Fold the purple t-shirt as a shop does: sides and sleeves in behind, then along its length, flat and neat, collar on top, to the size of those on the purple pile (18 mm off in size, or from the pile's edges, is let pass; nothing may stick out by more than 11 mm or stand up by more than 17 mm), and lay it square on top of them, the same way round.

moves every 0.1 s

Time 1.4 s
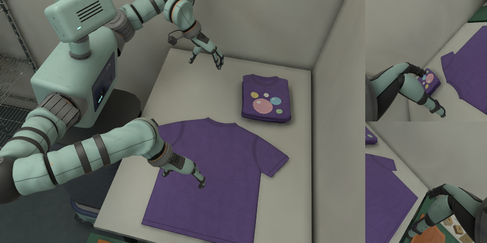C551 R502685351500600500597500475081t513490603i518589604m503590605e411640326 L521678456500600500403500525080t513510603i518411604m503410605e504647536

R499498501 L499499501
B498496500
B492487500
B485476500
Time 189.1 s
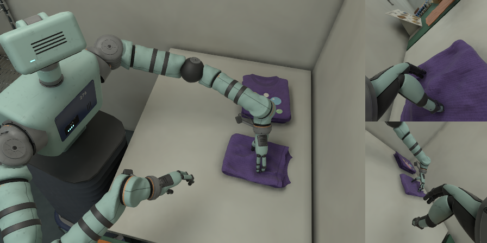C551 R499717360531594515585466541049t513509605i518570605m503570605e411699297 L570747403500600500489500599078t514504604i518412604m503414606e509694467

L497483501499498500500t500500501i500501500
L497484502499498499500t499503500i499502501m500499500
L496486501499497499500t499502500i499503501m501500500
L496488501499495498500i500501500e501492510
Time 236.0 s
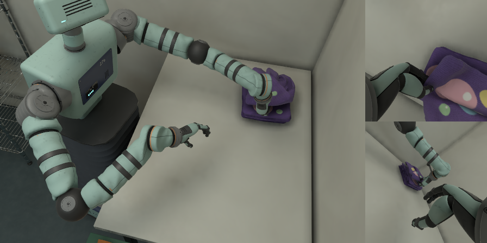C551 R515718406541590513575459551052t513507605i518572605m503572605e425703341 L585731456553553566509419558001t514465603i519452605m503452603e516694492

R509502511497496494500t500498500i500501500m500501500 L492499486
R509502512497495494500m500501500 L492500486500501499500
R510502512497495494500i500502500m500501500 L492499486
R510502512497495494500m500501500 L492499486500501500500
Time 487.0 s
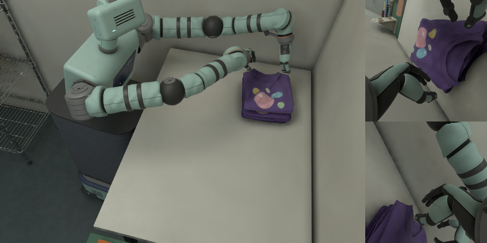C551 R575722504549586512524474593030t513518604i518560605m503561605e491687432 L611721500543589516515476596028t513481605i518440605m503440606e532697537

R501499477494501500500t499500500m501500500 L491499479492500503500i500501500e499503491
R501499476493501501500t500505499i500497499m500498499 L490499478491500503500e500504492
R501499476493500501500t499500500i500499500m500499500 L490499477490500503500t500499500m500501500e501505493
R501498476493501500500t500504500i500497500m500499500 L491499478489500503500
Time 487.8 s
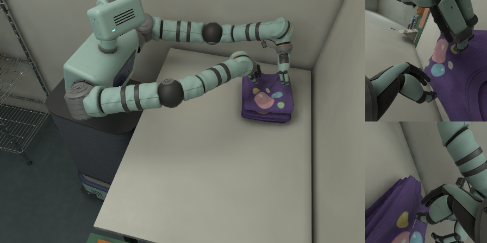C551 R578723483547588492526495596023t513522605i518557605m504559605e490682426 L605723481533594489516507599026t513480605i518441605m503441606e532703533

R500501485491501501500t500499500i500501500 L493502487489500503500t500499500i500501500m500501500
R499501489492501500500 L494502489489500503500
R499502491492501500500t500501500i500499500m500499500 L495503492489500504500
R499502494492501501500 L495503494489500504500
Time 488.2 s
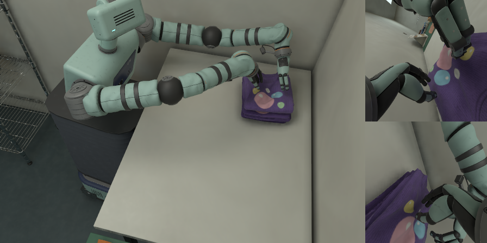C551 R579725478546586480528507596024t513521605i518558605m504558605e490681428 L604724475528592473515524596024t513479605i518442605m503442606e532708533

R498503496493501501500 L496504497490500503500
R497505498495500501500 L497505499492500502500
R497507499496500500500 L497507500494500502500
R497512500497500500500 L497511499496500501500
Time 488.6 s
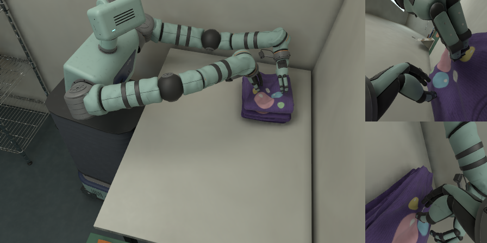C551 R579727477545585473528516595023t513522605i518557605m504557605e490682432 L603727474524589461513536592024t513479605i518442605m503442606e531712534

R497514500498500501500 L497515499497500500500
R497514499498500501500 L497516500498500500500
R497511499498500500500t500498500i500501500m500501500 L498512501t500501500i500498500m500498500
R497506499 L498507500
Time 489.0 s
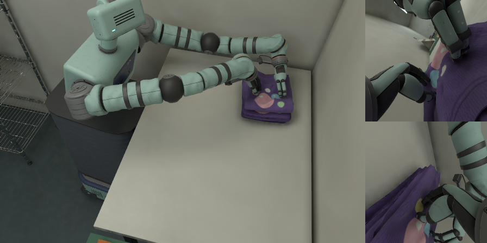C551 R579733477544585470528519594023t513522605i518557605m504557605e490685434 L603734474523588459513539591024t513479605i518442605m503442606e530716534

R497501498501500499500t500497500i500503500m500502500 L497501499502500500500t500503500
R496499498502500499500i500503500m500502500 L497498498503500499500t500504500i500498500m500498500
R496499497502500500500t500498500i500504500m500502500 L497498498503500499500t500505500
R497499497502500500500t500497500i500504500m500503500 L497498498503500500500t500506500i500497500m500497500
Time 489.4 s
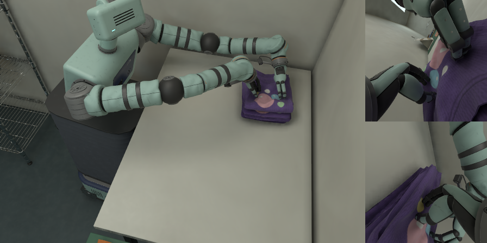C551 R579735476545585472528517595028t513519605i518560605m504560605e491685432 L603735473524589461513536592029t513481604i518440605m503440606e530716534

R497498497502500499500i500504500 L497498498503500500500i500498500m500498500
R497498498502500499500t500497500i500505500m500503500 L497499498504500499500t500507500i500497500m500497500
R497498498502500499500 L497498497504500499500
R497498497502500499500t500496500i500505500m500503500 L497498497503500499500t500507500i500495500m500497500
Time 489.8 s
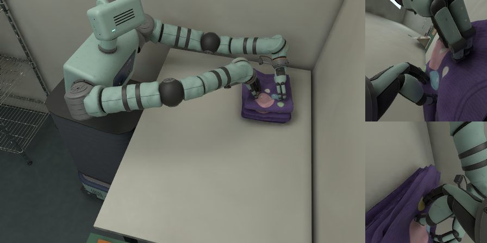C551 R579735476546585474528514595035t513516604i518565605m504563605e491684429 L603735473524591466514531594037t513486604i518437605m503437606e531714533

R497499496502500499500t500497500i500504500 L497498497503500499500
R497499497502500500500t500496500i500506499m500504500 L497498497504500499500t500507500i500494500m500496500
R497499497502500500500 L497499497504500500500i500495500
R496499496502500499500t500496500i501505500m500504500 L497499497504500500500t501506500i500494500m500496500
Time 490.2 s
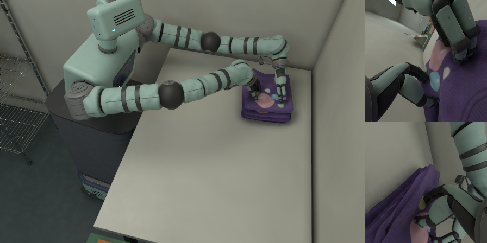C551 R578735475546585477528511595043t512512604i517570605m504567605e491684426 L603735471525592471514526596047t512492604i518432605m503433606e531713531

R496499496503500499500 L496498497504500499500t501505500i500494500
R497498496t500496500i501504500m500504500 L496498497503500499500t501506499i500494499m501497499
R497498496502500499500 L497498497503500499500t500506499i500494499m501496499
R497499497502500499500t500495500i500505500m500505500 L497498497504500499500t500506499m500496500
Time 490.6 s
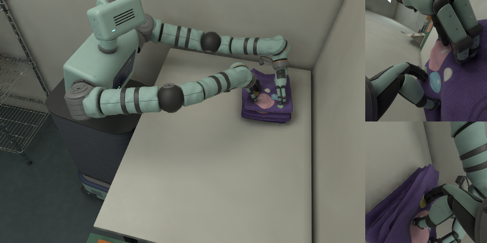C551 R578735473547586479528507596051t512509605i518574605m503571605e490684422 L603735470526594476514521597057t513497604i518425605m504429605e531711529

R497499496t500497500i499502500m500502500 L497498497t500506499i500495500m500495500
R497498496501500500500t500493500i499506500m500505500 L496498497503500500500t500506500i500495500m500495500
R496498497t501497500i500503500m500502500 L496499497503500500500i500499501
R496499496501500499500t501493500i500507500m500507500 L496499496502500499500t500506500i500499500m500495500
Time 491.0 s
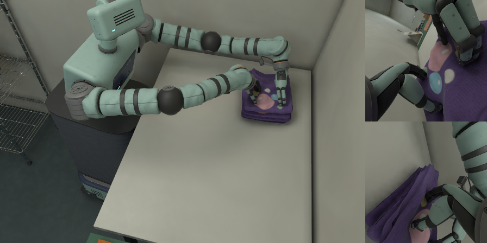C551 R577735472548586481528506596061t512503605i518579605m503575605e490684420 L603735469526595481514516598068t513503604i518420605m504424605e531710527

R497499496502500499500t500497500i500503500m500503500 L496498496502500499500
R497499496t500493500i500507499m500507500 L497498496t501507499i500496500m500494500
R497499496501500500500t500496500i500503500m500503500 L497498496502500500500t501503500m500497500
R497499496t500492499i500505499m500507500 L496499496502500499500t501506499i500496501m500494500
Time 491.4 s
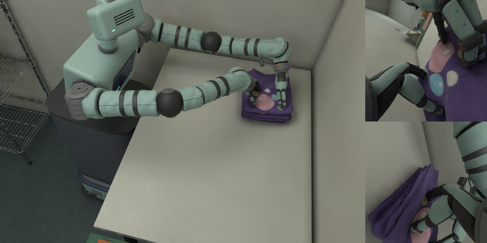C551 R577735471548586483528504596074t512497605i518586605m503582605e490684417 L603735467527595483515513598078t513509603i518417605m504418605e531708525

R497498496i500501500m500503500 L496499496502500499500t500502500m500497500
R497498496501500499500t501491498i500503499m500506500 L496498497502500500500t500505498i500496499m500494500
R497498496t501496499i500501500 L496498497502500500500
Rt500499500 Li500497499
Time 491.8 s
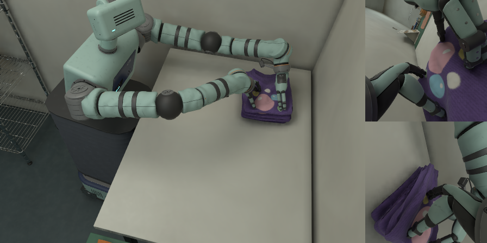C551 R577735469549586484528502596081t513489603i518589604m503588605e489684415 L602735466527595486515510598080t513513602i518413605m503412605e531707524

R497499499 Lt500501499
Lt500498501m500499500
Lt501497502
hold
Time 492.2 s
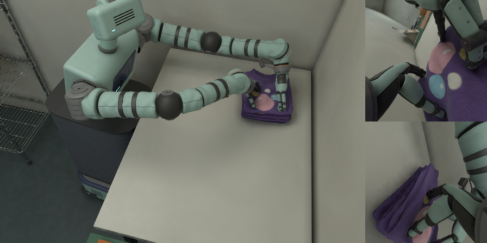C551 R576735469549586484528502596081t513490604i518589604m503589605e489684415 L602735466527595486515510598080t513512602i518411604m503411605e531707523

Lt500498501
Lt499498501
hold
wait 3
R499499500
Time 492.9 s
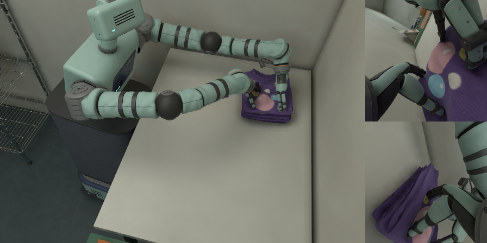C551 R576735469549586484528502596081t513490604i518589604m503589605e489684415 L602735466527595486515510598080t512510603i518411604m503411605e531707523

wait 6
Lt501500500
hold
hold
R498498499503500500500t500501500i500498501m500499500 L496498499502500499500t500496501i500503501m500503500
R497497498505500501500i500497501m501500500 L496498498505500498500
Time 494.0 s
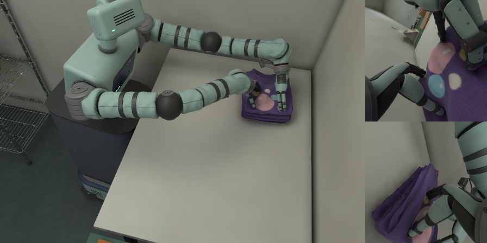C551 R577735469549586484528502596081t513490604i518589604m503588605e489685414 L602735466527595486515510598080t513510603i518411604m503411605e531707523

R497497496507500501500t500502501i500495501m500498500 L496498496507500497500t500496501
R498498496508500501500t500504501i500494501m500497500 L496497496508500497500t500499500
R497498496509499501500t500503501i500497500m500498500 L496496497509499497500
R497497495510499501500t500501500i500501500 L495497497509499497500
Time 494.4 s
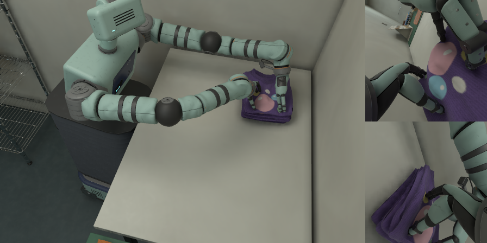C551 R576735468547588495528490596078t513494604i517582606m504586605e489688410 L602735464531595499515497599080t513507604i518414605m503414605e530704520

R498498496510500501500t500499500i500504500 L495497496509500497500
R498498497509500501500 L496497496508500497500
R497498497507500501500i500501500 L496497498507500497500
R497498497506500500500 L495498499506500497500
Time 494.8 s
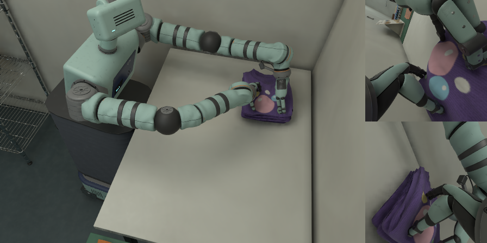C551 R576735467545589506528479594081t512493604i517586605m504586605e488693406 L602735463535593509514485598080t513507604i518414605m503414605e529701516

hold
Rt501500500 L496498501501500500500
L497498501
hold
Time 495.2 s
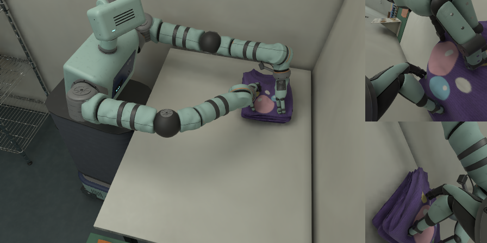C551 R576735467545589510528476593080t513493604i517586605m504586605e488694405 L602734463536592513514481597080t513507604i518414605m503414605e529700514

hold
hold
hold
R498498501 L496499502
hold
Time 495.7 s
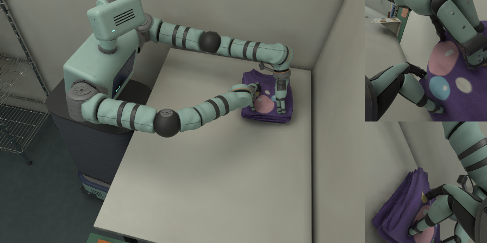C551 R576735467545589510528476593080t513493604i517586605m504586605e488694405 L602734463536592513514481597080t513507604i518414605m503414605e529700514

L496499502
Rt501500500 L496499502
hold
hold
R499499501 L496499501
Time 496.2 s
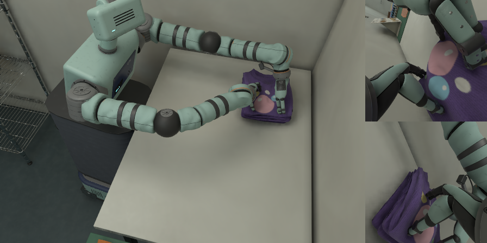C551 R576734467545589510528476593080t513493604i517586605m504586605e488694405 L602735463536592513514481597080t513507604i518414605m503414605e529700515

R499501501 L497501501
R499502501 L498502502
R500502500t500501500 L498502502
R500502500 L497503502
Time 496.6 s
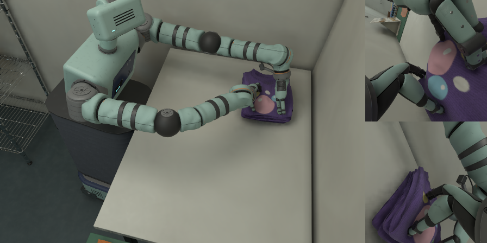C551 R577735467545589510528476593080t513493604i517586605m504586605e488695406 L602736463536592513514481597080t513507604i518414605m503414605e529700514

R500502500 L497503501
R500502500t500500499 L498502502
R500502500t500501499 L498502502
R500503501
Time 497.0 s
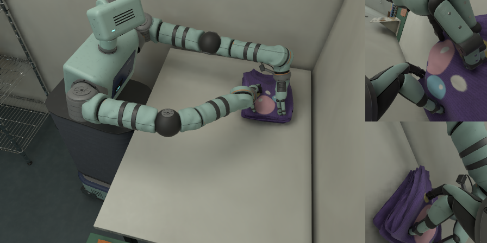C551 R577737467545589510528476593080t512493603i517586605m504586605e489696407 L603738463536592513514481597080t513507604i518414605m503414605e528699513

R500502501t501502500 L496500501i500501500
R500501501t501504501 L497501502
R500501501t502504502 L497501502
L497501502m500501500
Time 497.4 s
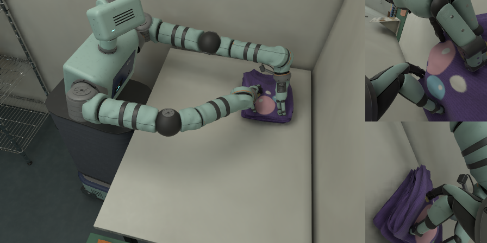C551 R578738467545589509528476593078t512495604i517586605m504586605e489697408 L603738463536592513514481597080t513507604i518414605m503414605e528698511

R499500500
R499501500t502502500 L497501502
L497502502
R500501501
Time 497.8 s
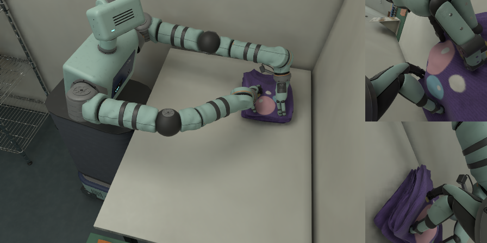C551 R578739467545589509528476593077t512496604i517586605m504586605e489697408 L604739463536592513514481597080t513507604i518414605m503415605e527697510

hold
hold
Rt502501500i501499500
hold
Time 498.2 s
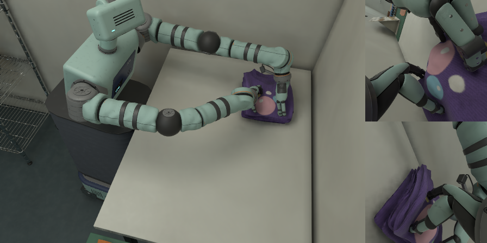C551 R578739467545589509528476593076t513497604i518585605m504586605e489698408 L604739463536592513514481597080t513507604i518414605m503415605e527696510

R498499500
Lt500500499
hold
Lt500499499
Ri499500500 Lt500497501
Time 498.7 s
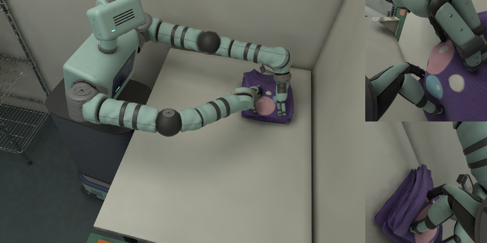C551 R578739467545589509528476593076t514497604i518585605m504586605e489698408 L604739463536592513514481597079t513506603i518414605m503415605e527696510

Lt500495501
hold
Lt500497501
Rt500501500
hold
Li500501500
Lt501500500i500502501
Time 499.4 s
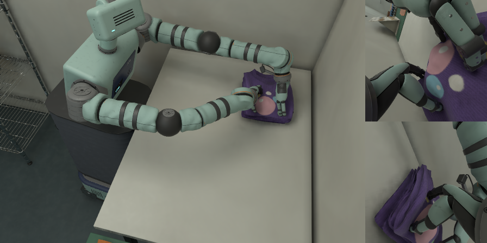C551 R578739467545589509528476593076t513497604i517586605m504586605e489698408 L604739463536592513514481597075t513503605i518415605m503415605e527696510

Li500502501
Li500503501m500499500
hold
hold
Li501500500
Li500499500
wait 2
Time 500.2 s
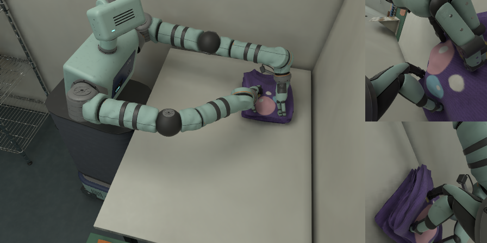C551 R578739467545589509528476593076t513497604i517586605m504586605e489698408 L604739463536592513514481597076t513503604i518415606m503414605e527696510

Li500500499
hold
hold
Rt501500500 Li500497499
hold
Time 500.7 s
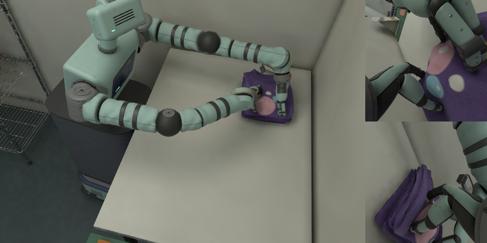C551 R578739467545589509528476593076t513497604i517585605m504586605e489698408 L604739463536592513514481597075t513503604i517417606m503414605e527696510

Li501495499
hold
Li500496499
Li500498499
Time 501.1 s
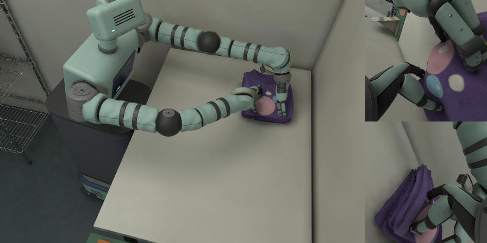C551 R578739467545589509528476593076t513497604i517585605m504586605e489698408 L604739463536592513514481597077t513503604i518412605m503414605e527696510

R497498500t501501501i500499500m500499500 L495498501t500498501i500501500m500502500
R496496500 L494496501
R494494499500499500500 L492493501
R493493499 L490492502t499500500
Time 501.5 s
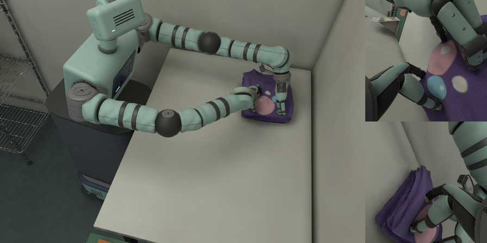C551 R577738467545589510527476593075t513497605i517585605m504585605e489697407 L603738463537592513514481597073t513502605i518417606m503415605e528699512

R494491500 L491491502t500503500i500497498
R494489500 L493490501t500504499i500498498
R495487499t500500501 L493489501i500498499
R496486499t499497500 L494488501499501499500
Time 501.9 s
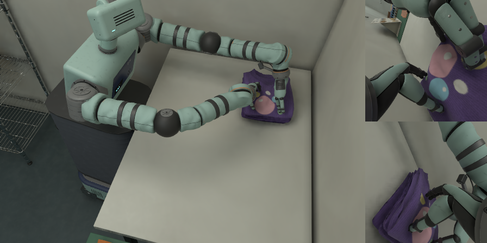C551 R576734467545589510527476593075t514498605i517584605m504585605e488694405 L601734463537592513514481597075t513505605i518418606m503415605e529702516

R497485500m500499500 L495488502498501498500
R498485500 L496489502498500498500i500497499
R497486500i500499500 L497489502497500498500
R496487500501499501500m500499500 L497489502497501499500i500495498
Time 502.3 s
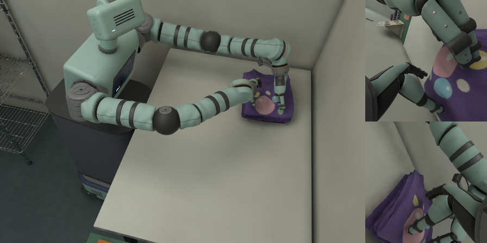C551 R575728467545589510527476593076t513495605i517584605m504584605e487690404 L601729464540591509514484598076t513506604i517419607m503415605e530703520

R495487500501498502500 L497488502497501499500t500499500i500498499m500501500
R493488500t500504501i500497501m500498500 L498488502496500498500t500495501i500496499m500502500
R492489500500499501500t500502500i500499500 L498489503496500498500t500498500i500495498m500501500
R492489500500499502500t500503500i500497500 L498490503496500499500i500499499m500501500
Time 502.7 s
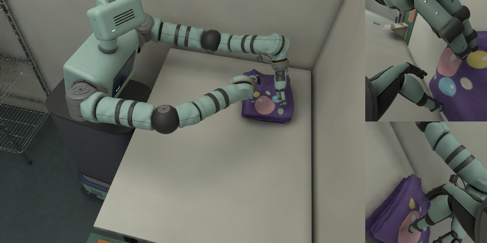C551 R573723467542590512526476594072t513497605i517582606m504583605e487688404 L601725464542591504515489598073t513503605i517417606m503417605e531704523

R491490500501499502500t500497499i500501500 L499491504497500499500i500501499m500502500
R491491500501499501500t500499500i501500500m500499500 L499492504497500499500i500500499
R491492499500498501500t500504500i500497500m500497500 L499492503497500499500t500499500
R491493499t500501500i501500500m500499500 L499492502497500499500
